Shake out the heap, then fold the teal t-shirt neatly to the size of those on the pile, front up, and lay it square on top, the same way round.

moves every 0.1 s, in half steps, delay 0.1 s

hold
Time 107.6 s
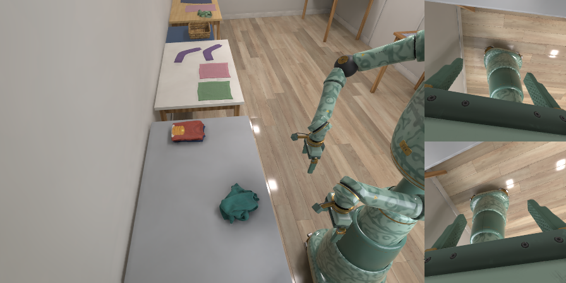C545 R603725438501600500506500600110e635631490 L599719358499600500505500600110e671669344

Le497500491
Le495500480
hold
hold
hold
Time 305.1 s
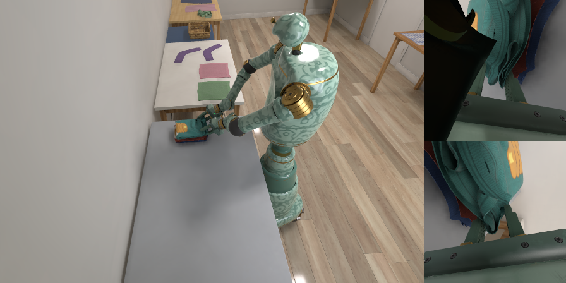C545 R471769575415551493449414497032e555699626 L475768543414550508551586502032e524702477

R545494504500500497500 L549496503500500494500
R547492503499500496500 L547492503500500494500
R541482502500500492500 L541482502500500492500
R535474502500500489500 L535472502500500489500
R527466499500500489500 L527466502500500489500
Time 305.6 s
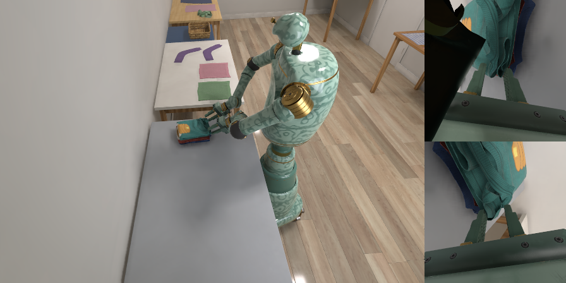C545 R483766576417556493444417497032e561696632 L487765544417556509556583503032e524704474

R521460499500500489500e497466523 L521462502500500489500e488490490
R514458500500500489500 L514458500500498489500e485486490
R508458500500500489500 L510458499500498489500
R507456499502500490500 L507456499500500492500
R507454499502500490500 L507456499500500492500
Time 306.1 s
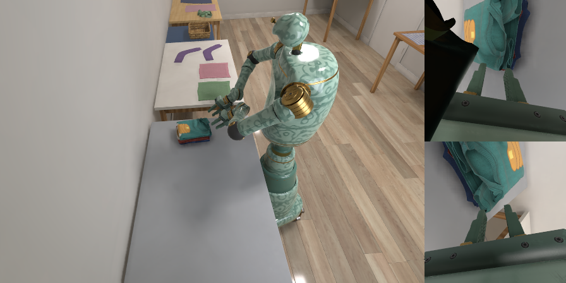C545 R487755576424564493436424497032e560688638 L492754544424564509565576503032e521701470

R506454497502500490500 L506456500500500492500
R504456499500500492500 L503456500500500492500
R503456500500500492500 L501456499500500492500e487486495
R504456499500500492500 L504454499500500492500e489486497
R503458497500500492500 L504458499500500492500e493490498
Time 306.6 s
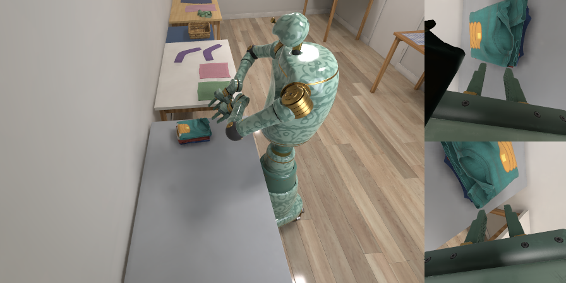C545 R488743576430571494429429497032e559681641 L493742544429570509571571503032e519699468

R501460499500500494500 L501462499500498494500e494492500
R501468499500500494500 L501468499502498496500
R501478499 L501476499500500497500
R500488500 L501488499
R500496500 L500496500
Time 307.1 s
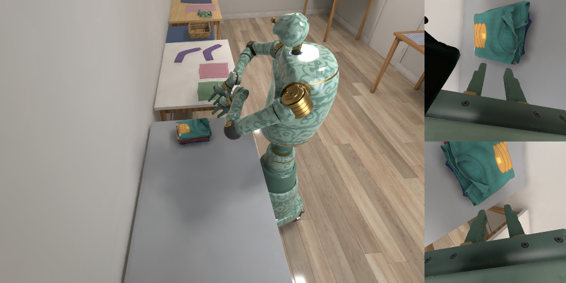C545 R489735575433574494426433497032e557676642 L494734543433574509574567504032e517697468

hold
hold
R492502497500498494500 L500502494501500499500
R482506495502498487500 L497504489
R472508494503498480500 L495506483500500497500
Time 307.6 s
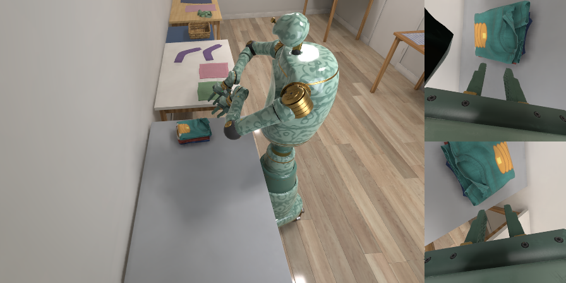C545 R486736575438578494422438495032e555676640 L493734542433574509575567504032e517697466

R466512494505496476503 L493506479502500496500
R466514494505496473500 L492506477502500496500
R468518492504496472500 L492508474502500496500
R469520494504496472500e450482465 L492510474502500496500
R472522494505496470503e451486461 L492510474502502496500
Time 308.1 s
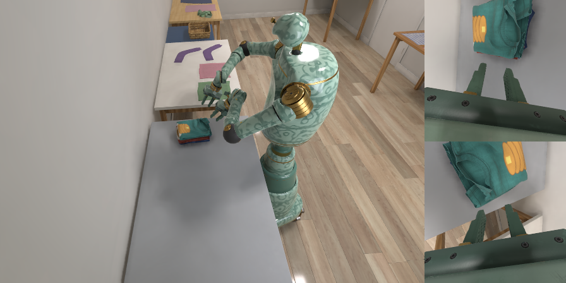C545 R477741573460592495409460490038e543672633 L491737536437577511577563505032e516697459

R478522494505496470500e456492459 L495508474502502496500
R482524492504496469500 L495508474502500496500
R487524493504496472500 L494508473502500496500
R490526493503496475500 L491510473502500496500
R490536493502498484500 L489512469503500494500
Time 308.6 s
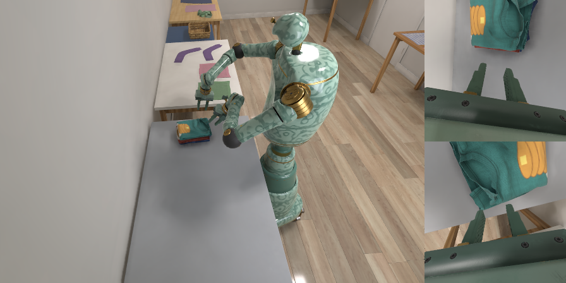C545 R472748571486599498402485485038e532672621 L489739528440579512580560505032e516696450

R489542491 L491512467503500494500
R493538493 L492508472502500496500
R497528497 L495506480500500497500
R500516500 L499502490
R500504500 L500500497
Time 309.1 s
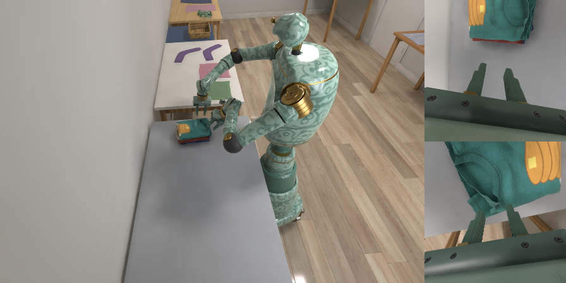C545 R471756570486599498402486485038e530677616 L487741523442580513581558506032e516695443

hold
hold
R500508500501500499500
R500520500
R500532500502500496500
R500538500500500494500
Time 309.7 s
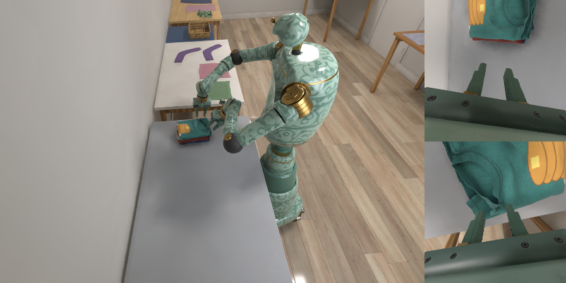C545 R471760570488599499402488485038e530679614 L487741523442580513581558506032e516695443

R499542501500500494500
R499542501500500494500
R497534500502500496500
R500524500500500497492
R503512500
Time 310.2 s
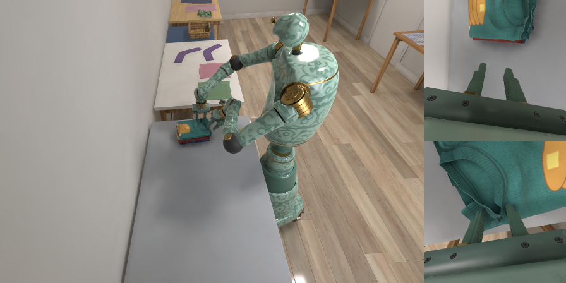C545 R470770570493600499401493485030e529685607 L487741523442580513581558506032e516695443

R506502500500500500490
R508500500
R508498500500500500490
R508498500
R507500502500500500495
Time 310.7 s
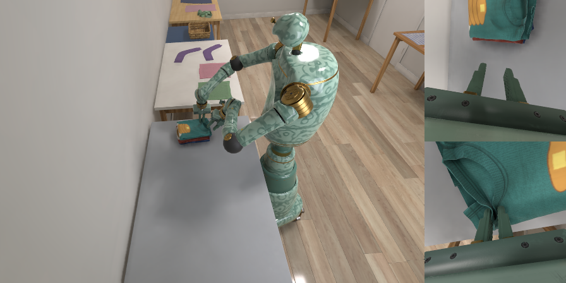C545 R472770570493600499401493485010e530685609 L487741523442580513581558506032e516695443

R507500502500500500495
R508500500
hold
hold
hold
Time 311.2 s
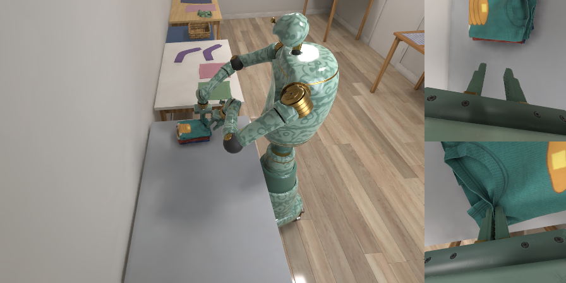C545 R473770571493600499401493485003e530685610 L487741523442580513581558506032e516695443

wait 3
R503498500500500503500
R506498500500500508500
R508498500500500511500
R510496502498500513500
R510496502498500516500
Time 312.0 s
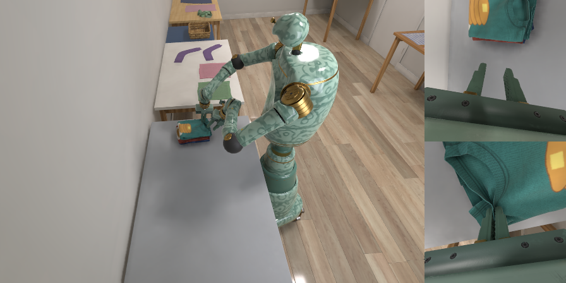C545 R475770571486599498402485485003e533685614 L487741523442580513581558506032e516695443

R511498503497500517500
R513498502497500517500
R511496500498500516500e515496524
R508496500498500513500
R506496500498500510500
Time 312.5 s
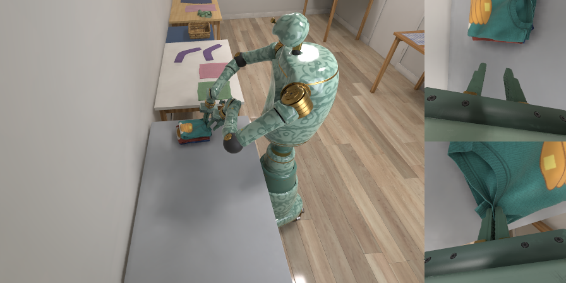C545 R477769571471596496405471486003e537684621 L487741523442580513581558506032e516695443

hold
hold
hold
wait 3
R497498500498500504500
R494498500498500510500
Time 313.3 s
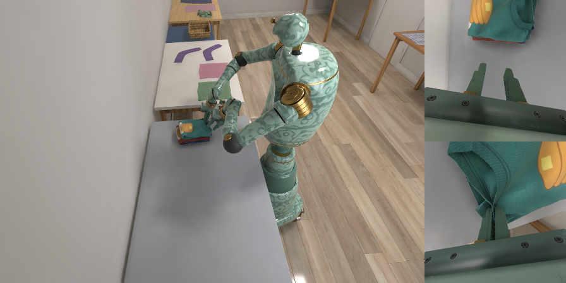C545 R478769571469595495406469486003e538685622 L487741523442580513581558506032e516695443

R494500500498500510500
R494500500498500510500
R493498501500500511500
R493498501500500511519
R499494501
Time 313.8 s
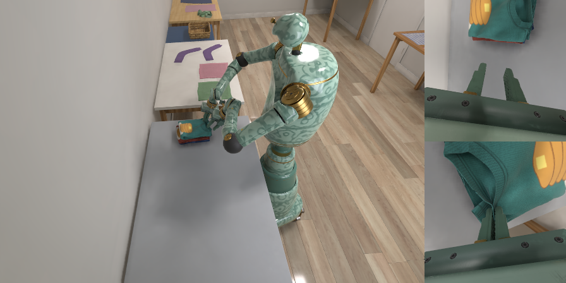C545 R476769571460591494410460486003e541686623 L487741523442580513581558506032e516695443

R506490500
hold
hold
R508500500
R516498502
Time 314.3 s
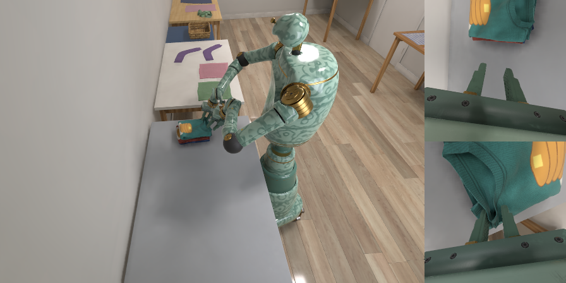C545 R476768571458591494410458486022e541686624 L487741523442580513581558506032e516695443

R525498503
R532498505
R535496505
R538492505
R532482505
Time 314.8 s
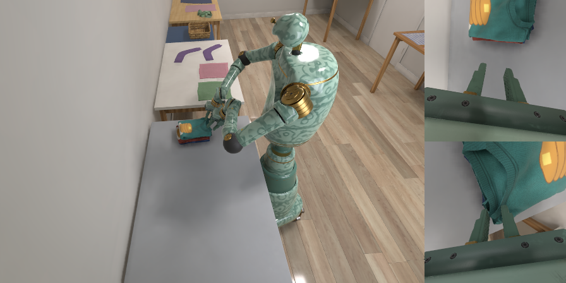C545 R484767572458591494410458486022e546686629 L487741523442580513581558506032e516695443

R524470502500500500508
R514462500
R507460502500500500521
R503460500
R500460500500500500514
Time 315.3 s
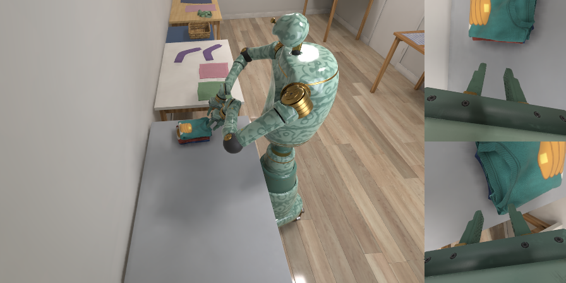C545 R489758573458591494410458486048e548682633 L487741523442580513581558506032e516695443

R499460499
R496460498500500500512
R494462500
R492466500500500500505
R494472500
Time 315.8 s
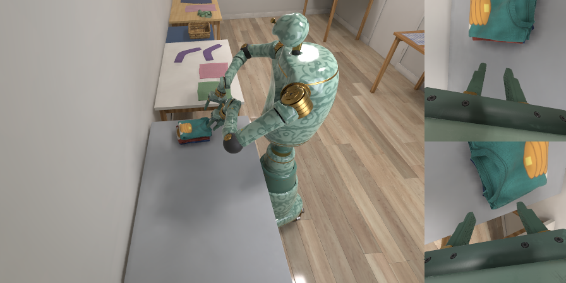C545 R487747573458591494410458487079e547677635 L487741523442580513581558506032e516695443

R496480498
R499490499
hold
hold
L507506504500500500497
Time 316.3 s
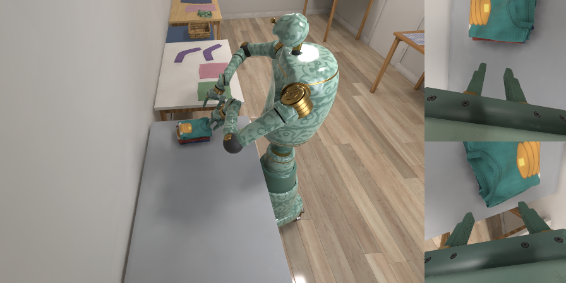C545 R487744573458591494410458486079e547676635 L487741523442580513581558506032e516695443

L514516512
L521526519497500500496e505512526
L525534523497498500491e508514531
L526538528497498500500
L528542529496498501495
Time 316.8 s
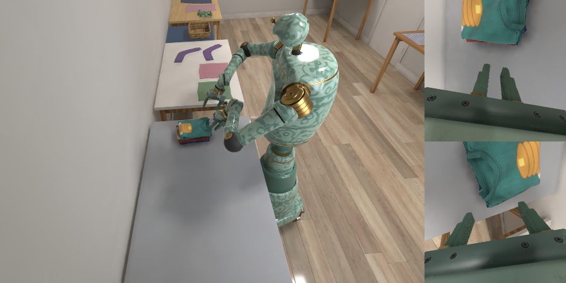C545 R487745573458591494410458487079e547675635 L493749528442581511582558505020e518699450

L528544529496498501500
L525544529497496500494
L522544529497496500500
L521548527496498501491
L515550527496498501500
